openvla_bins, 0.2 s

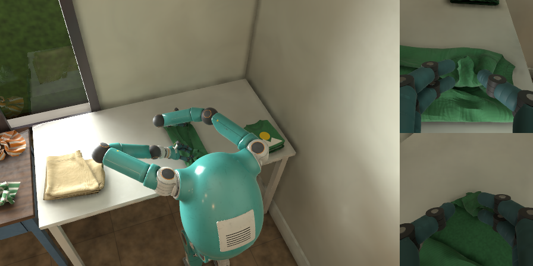R -108 -84 2093, 51 -7 86, 76 52 -40, 27, tips 0 -22 145, 12 21 147, -12 21 146. L -55 115 1911, 79 6 62, 41 70 -59, 26, tips 0 22 145, 12 -21 146, -12 -21 147. Base. Camera 1608, 4 -65 -76

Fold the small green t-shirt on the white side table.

127 126 124 121 121 131 53 128 128 128 128 128 128 128 128 128 127 126 125 124 123 132 53 128 128 128 128 128 128 128 128 128 128 128 128
